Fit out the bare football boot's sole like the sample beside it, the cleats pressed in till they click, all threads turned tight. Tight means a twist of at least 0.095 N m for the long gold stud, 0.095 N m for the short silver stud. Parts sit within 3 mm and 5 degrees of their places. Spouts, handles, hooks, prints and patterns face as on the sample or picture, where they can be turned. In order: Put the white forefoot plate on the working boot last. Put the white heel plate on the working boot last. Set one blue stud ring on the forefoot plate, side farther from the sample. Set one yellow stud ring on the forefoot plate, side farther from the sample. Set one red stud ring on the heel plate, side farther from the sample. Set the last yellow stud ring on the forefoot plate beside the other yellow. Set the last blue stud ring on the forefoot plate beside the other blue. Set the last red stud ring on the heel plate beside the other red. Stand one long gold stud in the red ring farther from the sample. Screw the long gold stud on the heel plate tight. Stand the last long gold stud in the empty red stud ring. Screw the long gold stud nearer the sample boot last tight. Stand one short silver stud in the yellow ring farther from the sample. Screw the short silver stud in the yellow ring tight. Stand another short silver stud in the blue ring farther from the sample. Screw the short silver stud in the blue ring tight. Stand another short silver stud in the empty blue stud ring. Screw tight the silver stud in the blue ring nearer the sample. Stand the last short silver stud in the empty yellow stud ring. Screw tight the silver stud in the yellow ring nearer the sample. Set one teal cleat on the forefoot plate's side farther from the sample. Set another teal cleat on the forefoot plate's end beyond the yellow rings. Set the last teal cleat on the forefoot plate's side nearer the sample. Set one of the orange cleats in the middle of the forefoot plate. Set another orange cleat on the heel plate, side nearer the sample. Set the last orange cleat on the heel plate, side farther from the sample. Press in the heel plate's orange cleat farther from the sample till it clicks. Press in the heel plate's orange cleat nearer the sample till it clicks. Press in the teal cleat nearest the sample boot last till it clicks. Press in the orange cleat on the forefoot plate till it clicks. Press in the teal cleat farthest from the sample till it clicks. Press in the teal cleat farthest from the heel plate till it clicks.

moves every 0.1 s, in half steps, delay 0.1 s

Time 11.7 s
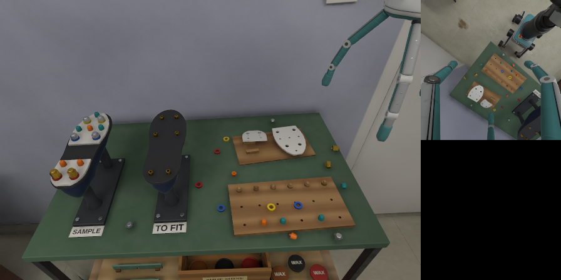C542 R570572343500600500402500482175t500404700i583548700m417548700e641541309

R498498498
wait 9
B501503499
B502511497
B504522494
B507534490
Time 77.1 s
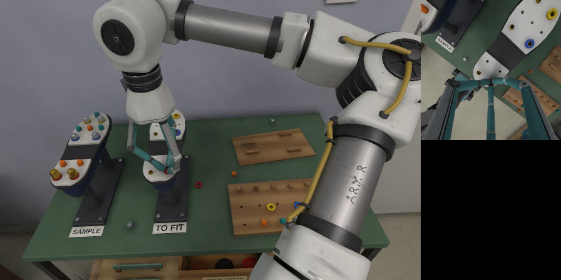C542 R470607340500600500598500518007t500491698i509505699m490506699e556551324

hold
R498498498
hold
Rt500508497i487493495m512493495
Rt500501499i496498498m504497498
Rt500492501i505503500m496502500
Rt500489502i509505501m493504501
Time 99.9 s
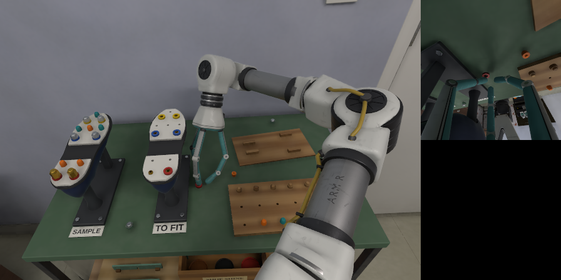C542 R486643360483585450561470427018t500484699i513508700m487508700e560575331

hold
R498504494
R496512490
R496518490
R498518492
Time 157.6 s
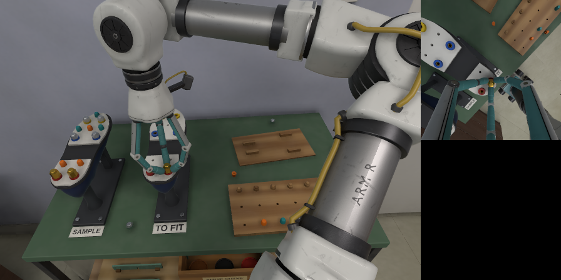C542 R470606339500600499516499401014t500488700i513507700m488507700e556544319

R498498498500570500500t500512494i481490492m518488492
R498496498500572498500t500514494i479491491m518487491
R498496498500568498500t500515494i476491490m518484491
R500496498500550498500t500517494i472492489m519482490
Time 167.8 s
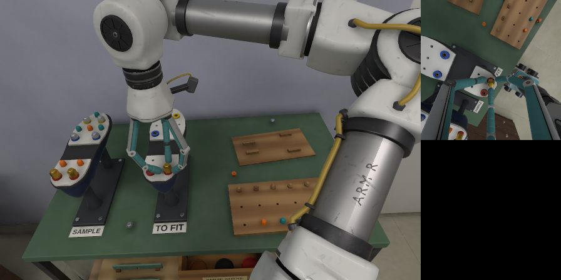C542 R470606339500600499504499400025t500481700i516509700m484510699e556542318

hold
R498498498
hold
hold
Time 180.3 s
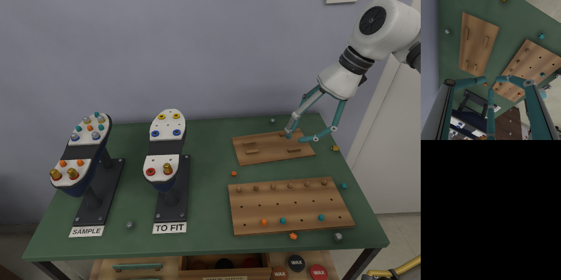C542 R550616371460591506499506400027t500480700i517510700m483510699e596579284

R630548549517476517500
R628548549519478515500
R626550546519478515500
R623552544519478515500
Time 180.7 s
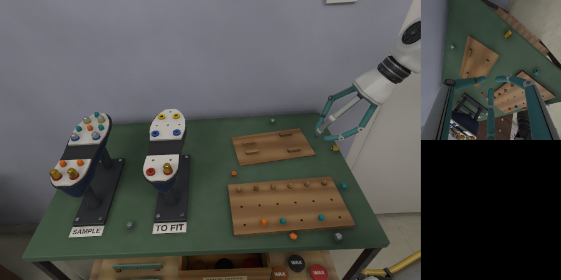C542 R570624380449586508511515402027t500480700i517510700m483510699e596583287

R607554540518480513500
R591558533516482513500e442526608
R569558524514486508500e438532604
R545556516e447536582
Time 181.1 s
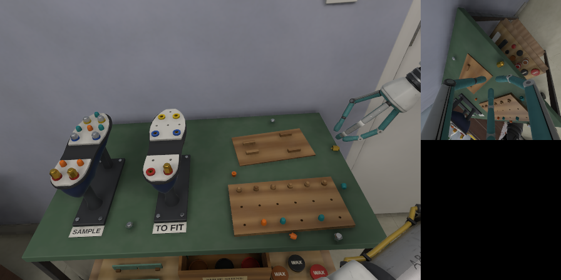C542 R588633387441580509521526406027t500480700i517510700m483510699e590586299

R522546507508496500500e466538553
R506530498
hold
hold
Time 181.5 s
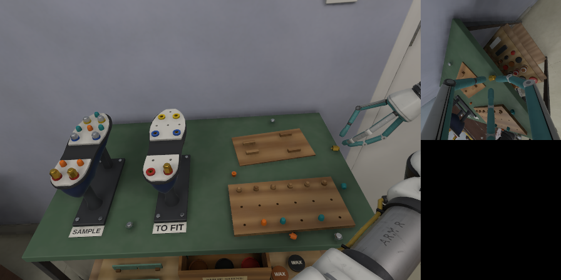C542 R595641389439578510524531408027t500480700i517510700m483510699e585590308

hold
hold
Ri480489494
Ri477487491
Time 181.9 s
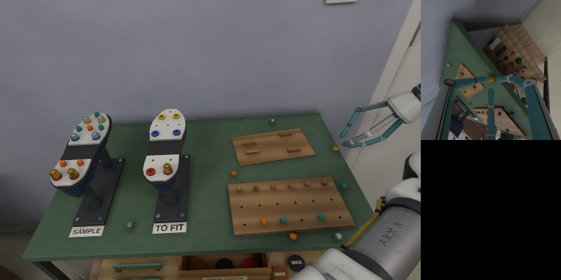C542 R595642390439578511524531408026t500480700i517509700m483510699e585590308

Ri478487490
Ri479488488
Ri480489486
Ri481489485
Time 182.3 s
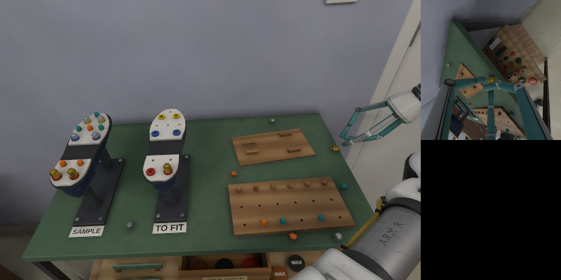C542 R595642390439578511524531408026t500480700i485491685m483510699e585590308

Ri486492486
Ri491495488
Ri495497490
Ri497498491
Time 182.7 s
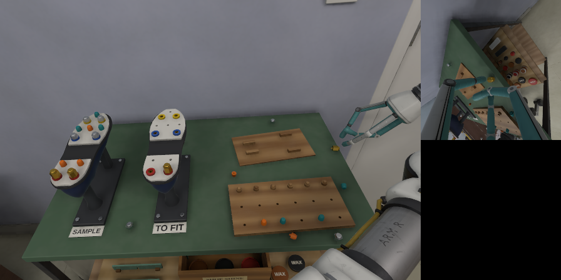C542 R595642390439578511524531408039t500480700i467481667m483510699e585590308

Ri497498491
Ri497498491
Ri498499491
Ri498499491
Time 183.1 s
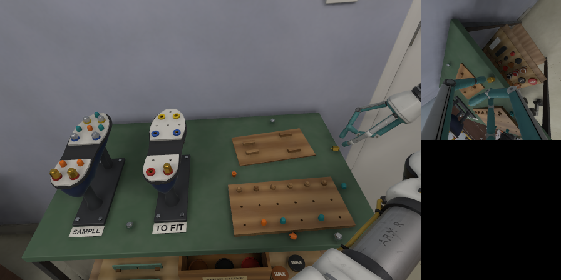C542 R595642390439578511524531408042t500480700i463478655m483510699e585590308

R486506494i500500497
R476524493i500500497
R470538495500502498500i500500497
R470544495
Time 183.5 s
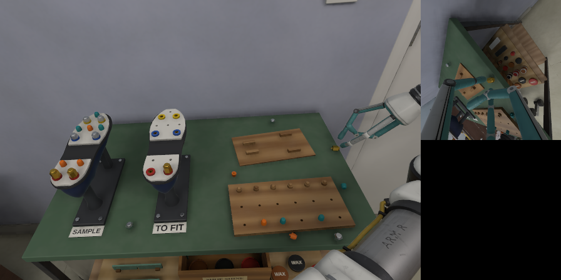C542 R593644390439578510524531408043t500480700i462478648m483510699e586590307

R476536495i499500497
R484522495i499500497
Ri500500497
Ri500500497
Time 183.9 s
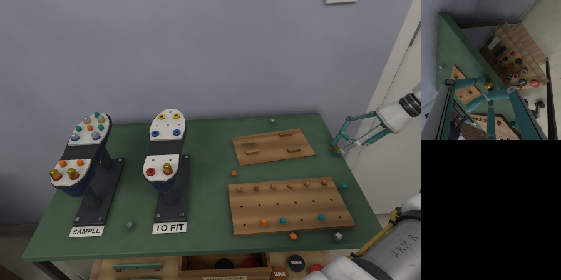C542 R590650389440579511523530408044t500480700i461478644m483510699e589592302

Ri500500497
Ri500500497
Ri500500497m500500501
R496496496i500500497
R496494496i500500497
Ri500500497
R496494498i500500497m501501500
Ri500500497
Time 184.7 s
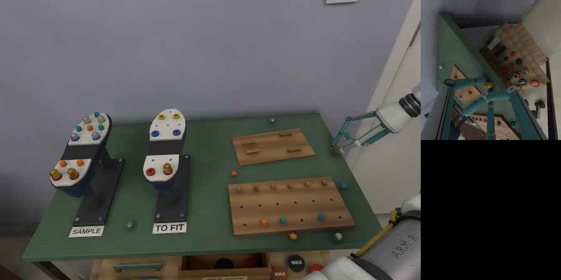C542 R590650390439579511523530408044t500480700i461478636m483510700e589592302

R498496496i500500497
Ri500500497m500499499
Ri500500497
R496498496i500500497
Ri500500497
Ri500500497
Ri500500497
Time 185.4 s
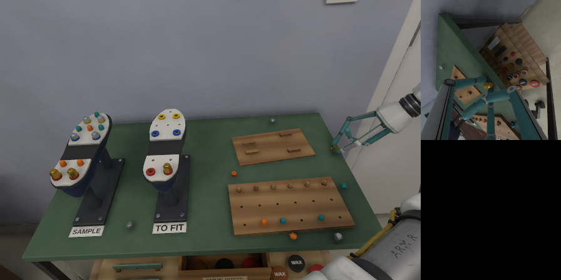C542 R591650390439579511523531408043t500480700i461478629m483510699e589592302

Rt500504500i500500497m505497499
Ri500500497
Rt500504500i501500497m505497499
Rt500504500m506497499
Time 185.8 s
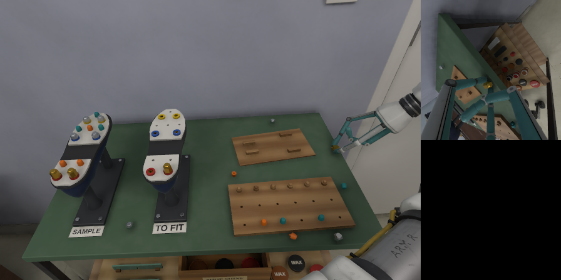C542 R591650390439579511523531408040t500483700i461478625m486508699e589592302

Ri501500498
hold
hold
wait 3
R488478492504498498500
